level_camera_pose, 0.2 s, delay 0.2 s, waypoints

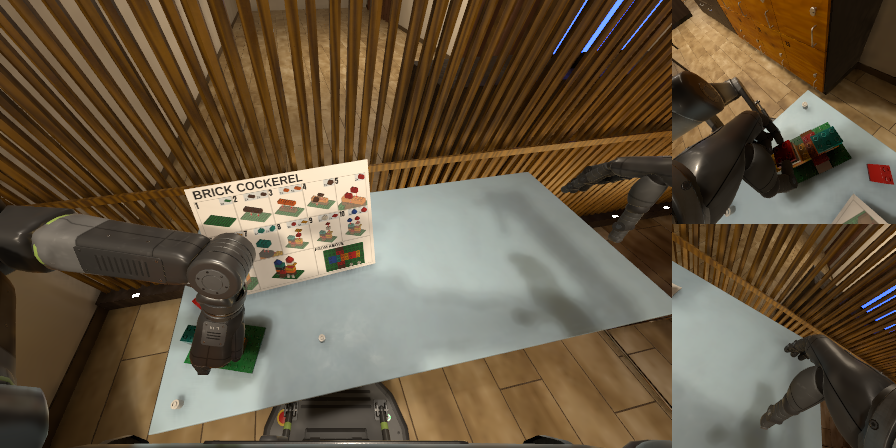R 468 304 277, 0 100 0, 0 0 100, 96, tips 15 -12 123, 21 106 124, 4 106 125, -13 107 122, -28 104 102. L -228 483 102, -23 94 26, 13 -23 96, 16, tips 17 -25 107, 17 -67 108, 7 -45 63, -10 -43 56, -22 -42 51. Base. Head 0 46. Camera 596, 0 78 63, 100 0 0
R617576319500600500500500600096t500500500i500500500m500500500r500500500l500500500 L443621276477594526513477596016t500500500i500500500m500500500r500500500l500500500 B500500500 E500500

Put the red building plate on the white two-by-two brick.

L442621277480595522507479598001t501492496i501509496m500500501r501500501
